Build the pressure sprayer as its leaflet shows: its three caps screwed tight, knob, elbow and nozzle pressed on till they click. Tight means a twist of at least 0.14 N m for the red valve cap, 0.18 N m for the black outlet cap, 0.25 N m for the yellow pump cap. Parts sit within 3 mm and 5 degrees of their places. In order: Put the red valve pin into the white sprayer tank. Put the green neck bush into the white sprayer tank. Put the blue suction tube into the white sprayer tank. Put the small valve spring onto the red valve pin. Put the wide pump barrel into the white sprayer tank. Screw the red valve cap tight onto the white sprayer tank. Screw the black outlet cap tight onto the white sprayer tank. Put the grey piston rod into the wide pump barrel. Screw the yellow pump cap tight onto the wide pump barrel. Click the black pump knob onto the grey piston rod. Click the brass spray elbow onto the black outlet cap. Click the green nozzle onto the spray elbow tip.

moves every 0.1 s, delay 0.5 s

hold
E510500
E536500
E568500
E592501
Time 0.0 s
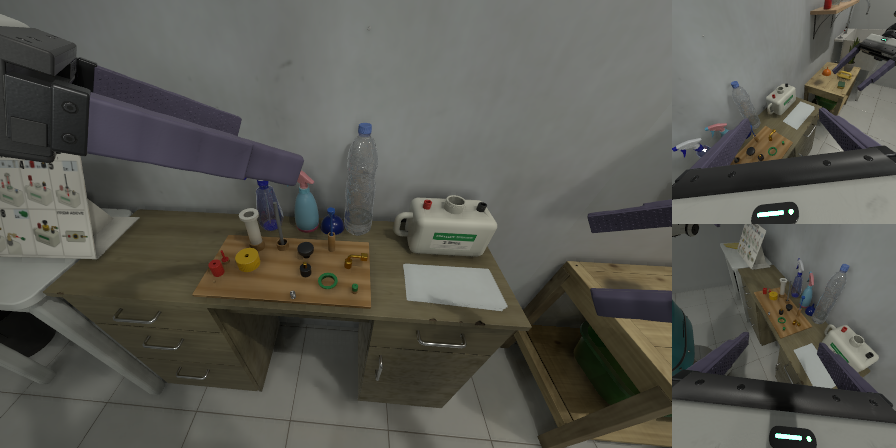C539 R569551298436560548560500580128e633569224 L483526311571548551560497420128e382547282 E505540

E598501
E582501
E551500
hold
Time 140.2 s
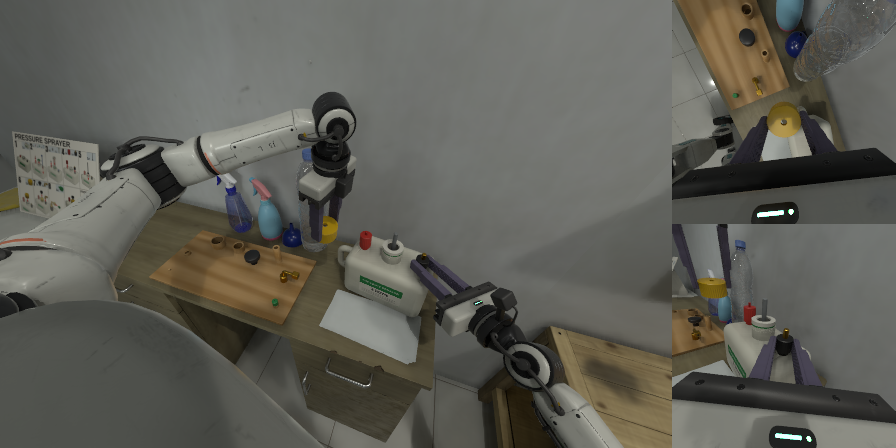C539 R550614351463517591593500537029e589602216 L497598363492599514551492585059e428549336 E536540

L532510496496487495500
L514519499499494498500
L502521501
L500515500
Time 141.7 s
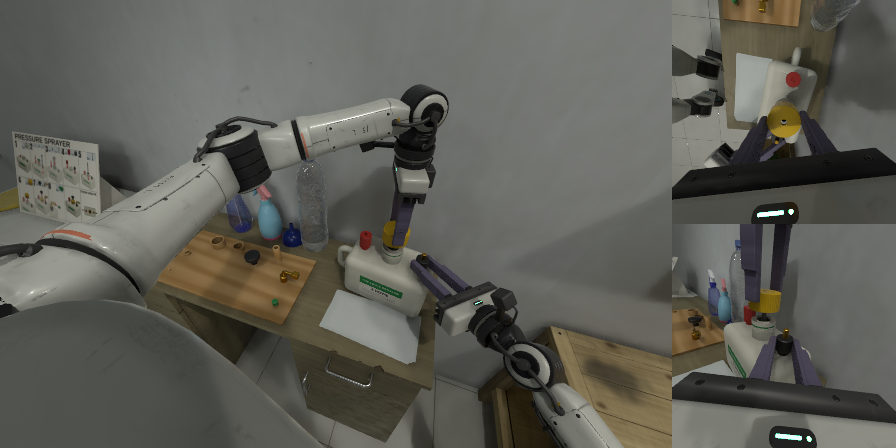C539 R550614351463517591593500537029e589602216 L535598358500600500509500600059e464543338 E536540

L500514500
L500514500
L500511500
hold
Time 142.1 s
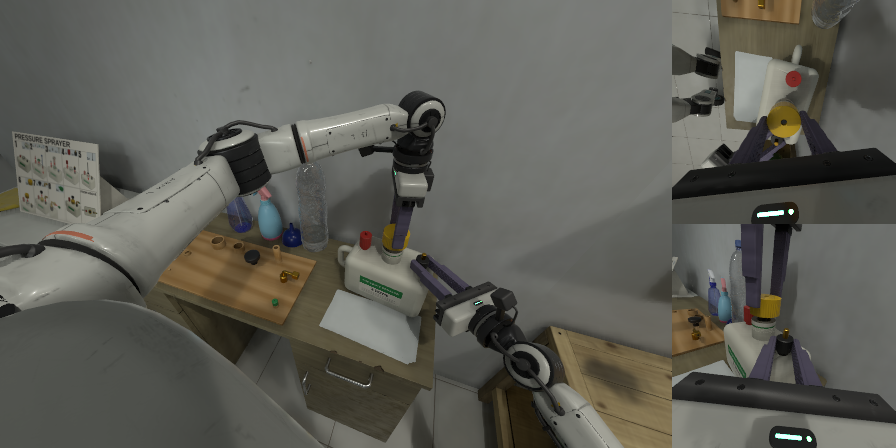C539 R550614351463517591593500537029e589602216 L535602358501600499509501600059e463545338 E536540

hold
L500502500500524500500
L500503500500549500500
L500503500500557500500
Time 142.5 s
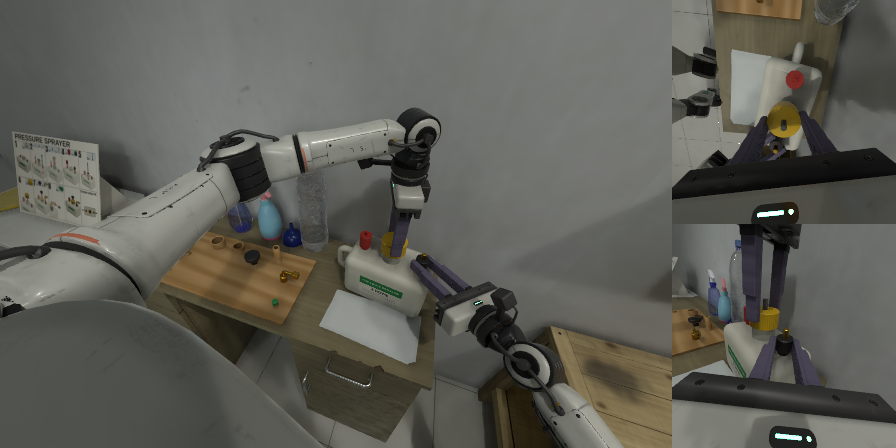C539 R550614351463517591593500537029e589602216 L535607358501600499509501600059e463547338 E536540

L500503500500557500500
L500503500500557500500
L500503500500558500500
L500503500500558500500
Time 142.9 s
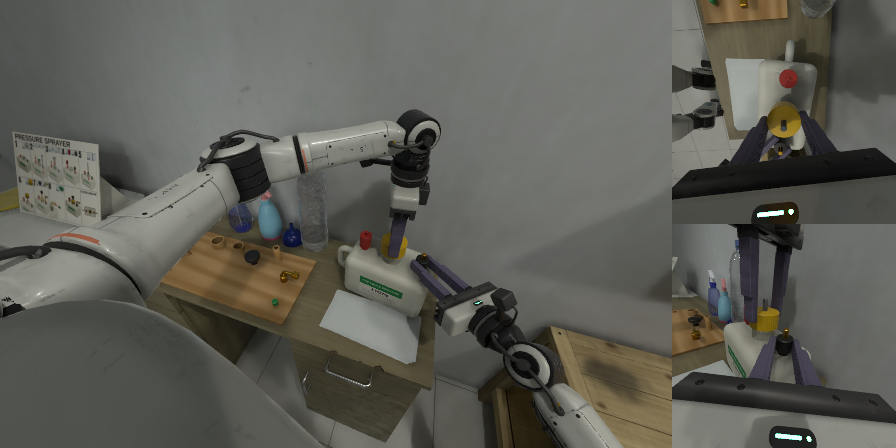C539 R550614352463517591593500537029e589602216 L535607358501600499544501590059e463547338 E536540

L500503500500558500500
L499503500500558500500
L499503500500558500500
L499503500500557500500
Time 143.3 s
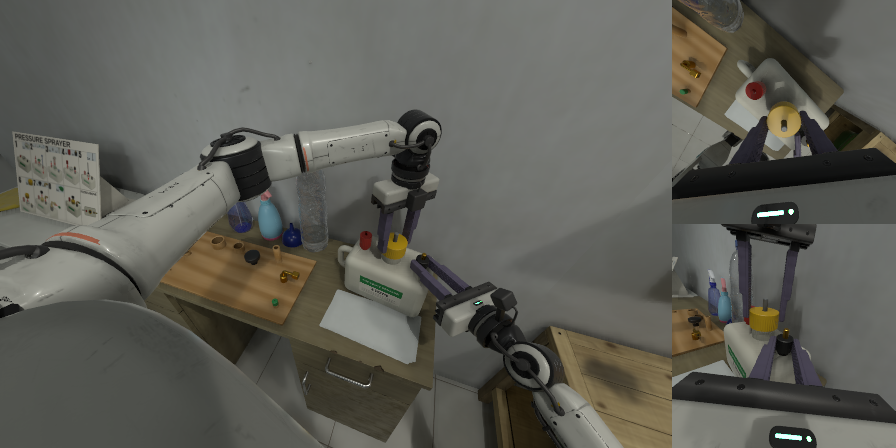C539 R550614352463517591593500537029e589602216 L535607358500600499597500524059e464546338 E536540

L499503500500557500500
L499503500500558500500
L499503500500558500500
L500503500500558500500
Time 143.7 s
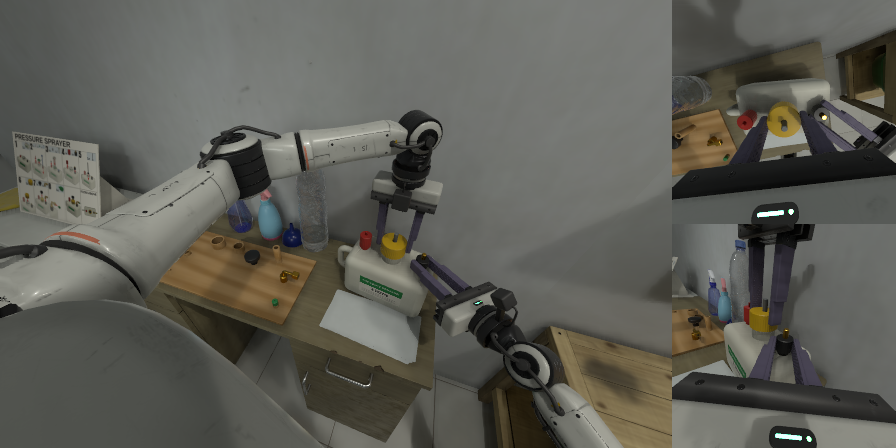C539 R550614351463517591593500537029e589602216 L535607358499600500580500440059e464545338 E536540

L500503500500558500500
L500503500500557500500
L500503500500557500500
L500503500500558500500
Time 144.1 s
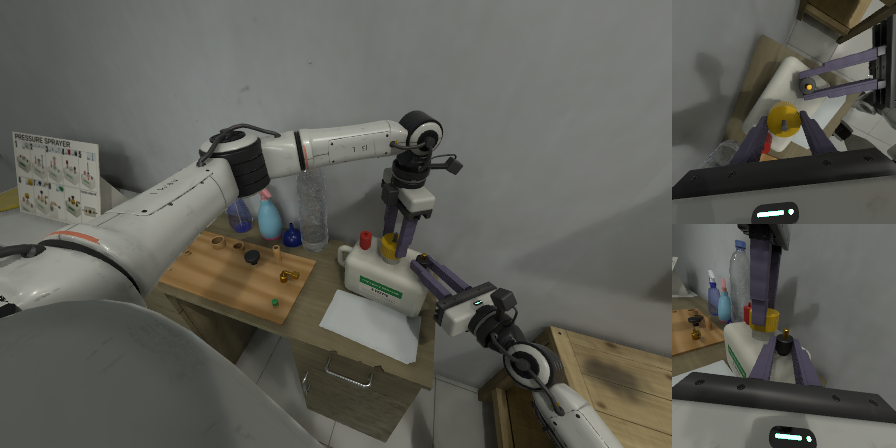C539 R550614351463517591593500537029e589602216 L535607358499600500505500400059e463545338 E536540

L500503500500558500500
L500503500500558500500
L500503500500558500500
L500503500500558500500
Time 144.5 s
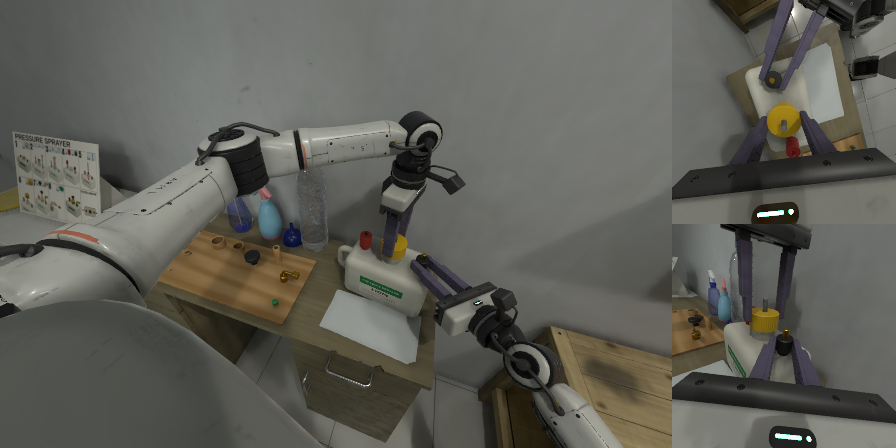C539 R550614352463517591593500537029e589602216 L535608358500600501427501432059e463544338 E536540

L500503500500558500500
L500503500500557500500
L500503500500553500500
L500503500500534500500
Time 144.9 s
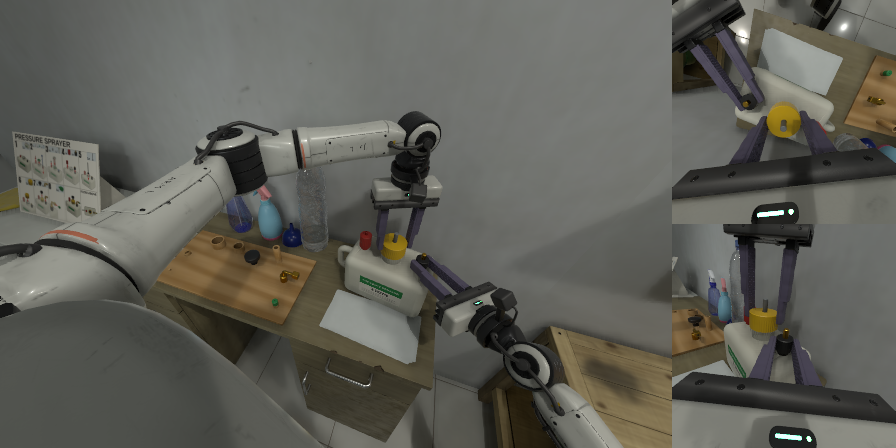C539 R550614352463517591593500537029e589602216 L535608358501600501401501513059e462544338 E536540

hold
L500502500500502500500
hold
L500502500500500500510
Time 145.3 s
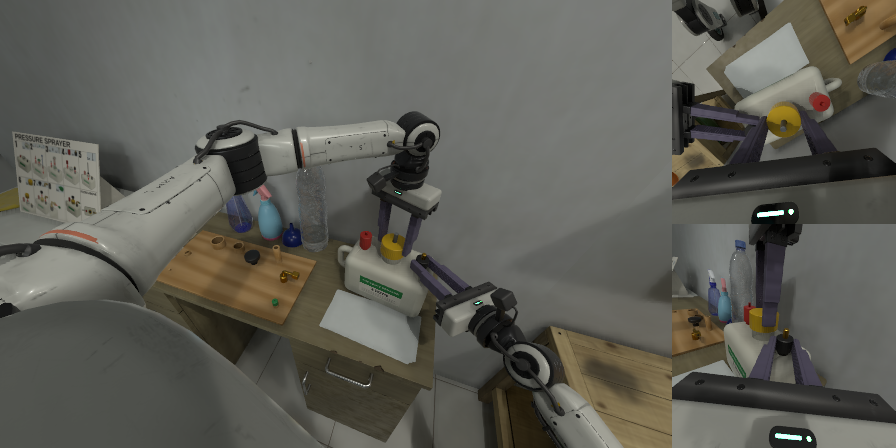C539 R550614352463517591593500537029e589602216 L535608358501600500445501583059e462544338 E536540

hold
hold
L500502500
L500500500500497500500
L500499500500478500500
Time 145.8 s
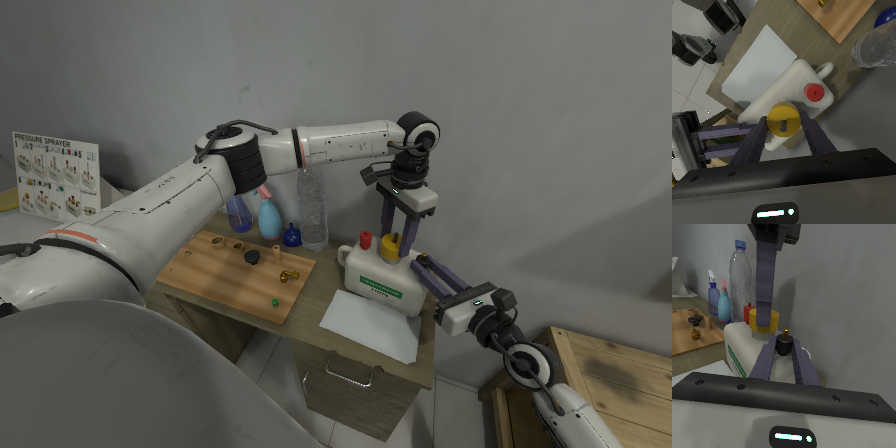C539 R550614351463517591593500537029e589602216 L535608358501600500454501589059e462543338 E536540

L500498500500457500500
L500498500500448500500
L500499500500446500500
L500500500500446500500
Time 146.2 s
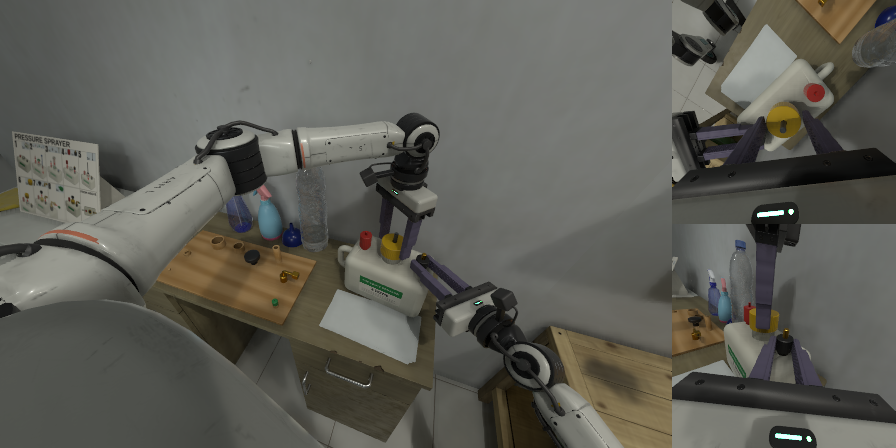C539 R550614351463517591593500537029e589602216 L535608358501600500452501588069e462544338 E536540

L500500500500447500500
L500500500500447499500
L500500500500446499500e498499500
L499500500500446500500
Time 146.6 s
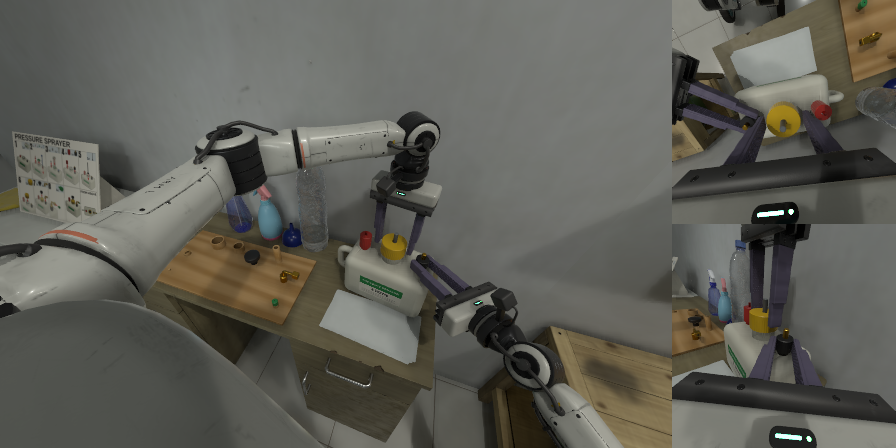C539 R550614351463517591593500537029e589602216 L535608358501600501409500542069e462544338 E536540

L500500499500446500500
L500500499500447500500
L500499500500447500500
L500500500500446500500
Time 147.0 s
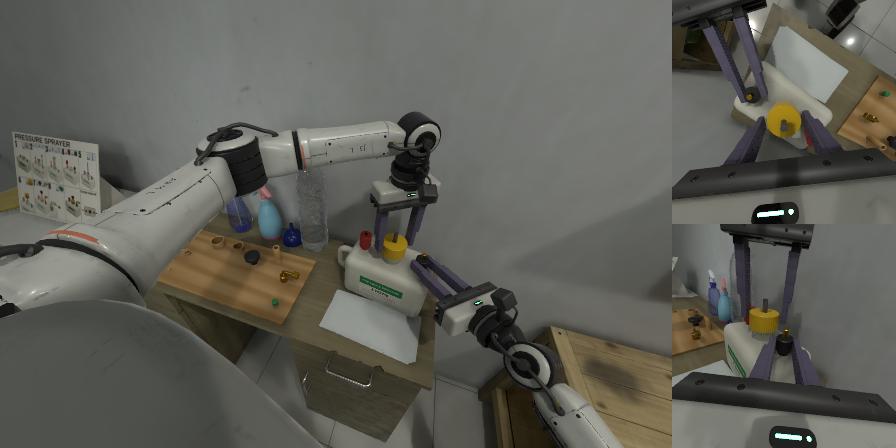C540 R550614351463517591593500537029e589602216 L535608358501600501412501452069e462545338 E536540

L500500500500446500500
L500500500500447499500
L500500500500447499500
L499501500500446500500
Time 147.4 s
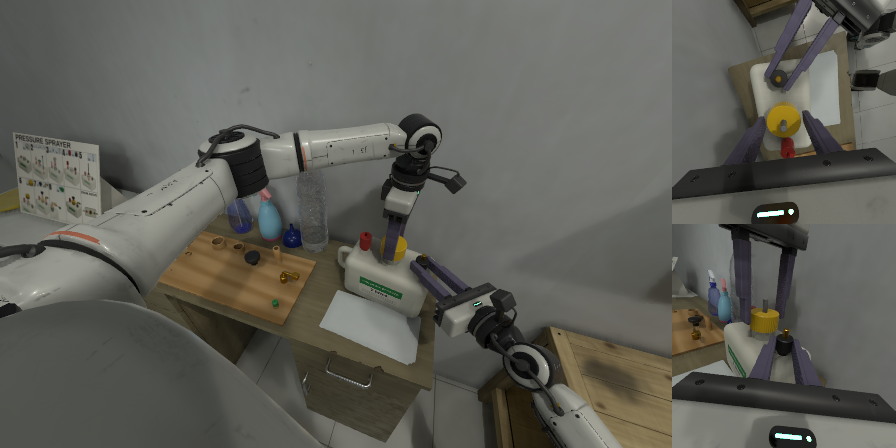C539 R550614351463517591593500537029e589602216 L535608358499600501475501403069e463545338 E536540

L500501499500446500500
L501500499500446500500
L500499500500447500500e502498501
Re501502500 L500500500500447500500
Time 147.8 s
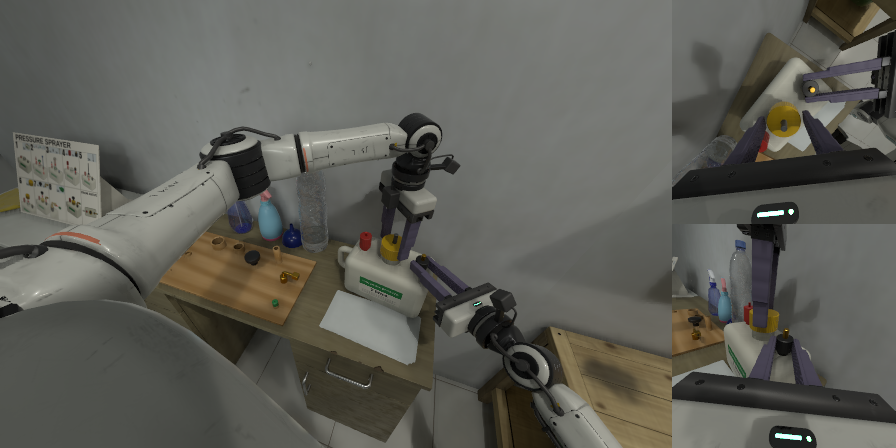C539 R550614351463517591593500537029e589602216 L535608358500600500555500416069e463546338 E536540

L500499501500450500500
L500499500500469500500
hold
L500501500500499500500
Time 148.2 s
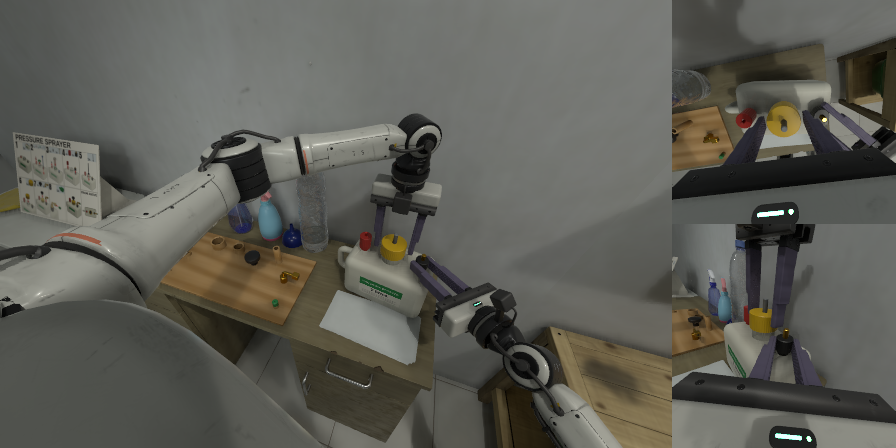C539 R550613351463517591593500537029e589602216 L535608358500600500599500483069e463546338 E536540

hold
hold
hold
L500500500500500500460
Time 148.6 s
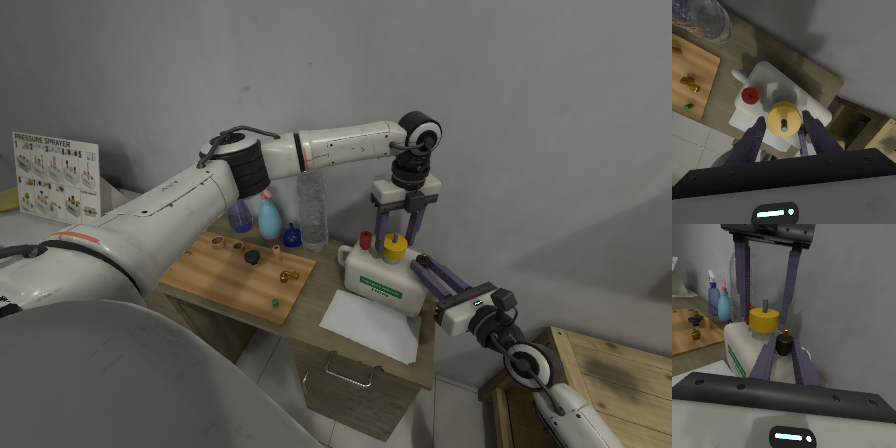C539 R550614351463517591593500537029e589602216 L535608358500600500595500531069e463546338 E536540

L500500500500500500460
L500500500500500500460
hold
L500500500500500500460
L500500500500500500490
L500500500500512500490
L500500500500534500490
